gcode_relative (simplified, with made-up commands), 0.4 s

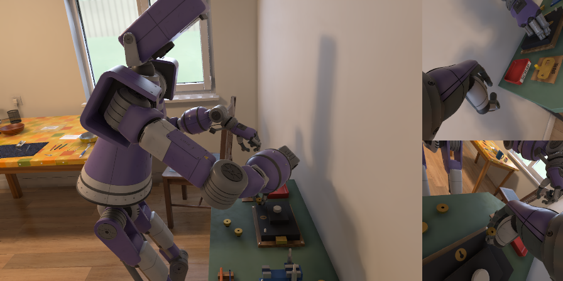R 406 -28 59, 0 0 -100, -52 85 0, 18, tips 16 30 124, 24 62 125, 6 64 125, -10 43 56. L 418 238 125, 34 4 -94, -77 59 -25, 9, tips 17 -30 106, 18 -64 107, 6 -44 74, -10 -40 66. Base. Camera 266 -961 686, -2 92 -38, 100 -1 -6

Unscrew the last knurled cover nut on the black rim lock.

T1 G91 G1 X1.1 Y0.6 Z0.0 A-0.3 B0.2 C41.7 S19.3
T1 M100 (thumb) -1.0 -17.0 5.0
T1 M100 (index) 1.7 10.6 2.9
T1 M100 (middle) 1.3 9.8 3.8
T2 G91 G1 X0.0 Y0.0 Z0.0 A0.0 B0.0 C0.0 S9.5
